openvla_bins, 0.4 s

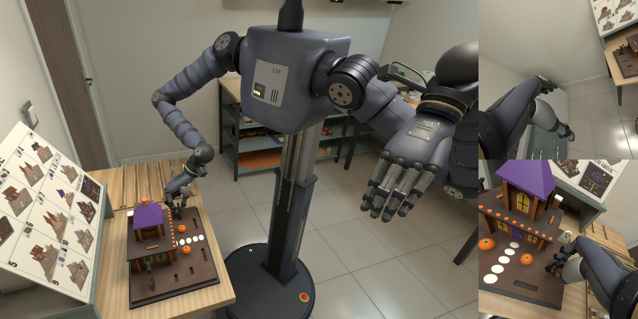R -217 175 955, 1 93 36, -97 9 -21, 2, tips 15 37 124, 23 53 125, 6 55 125, -10 43 56, -22 42 51. L 250 55 458, -3 84 54, 73 -34 58, 96, tips 15 12 123, 21 -106 124, 4 -106 125, -13 -107 122, -28 -104 102. Base. Camera 731, 3 -84 -54

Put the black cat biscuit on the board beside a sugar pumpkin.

128 132 130 128 128 128 0 128 128 128 128 128 128 128 128 128 128 128 128 128 128 128 128 128 128 128 128 128 255 128 128 128 128 128 128 128 128 128 128 128 128 128 128 128 128 128 128
